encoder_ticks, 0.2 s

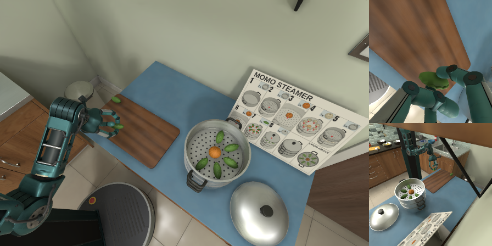R joints -45 -3 120 22 -102 80, 328 247 127, 48 7 -87, 74 -57 36, 31, tips 0 30 107, 17 10 152, -18 11 152. Torso joints 776. Base. Camera 437 -174 739, 23 44 -87, 90 -44 1
1532,2015,3408,2299,893,2956,31,0,30,107,17,10,152,-18,11,152,776,0,0,2048

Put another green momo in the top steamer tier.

1600,1969,3477,2245,884,2708,16,0,30,106,11,6,149,-12,6,149,776,0,0,2048
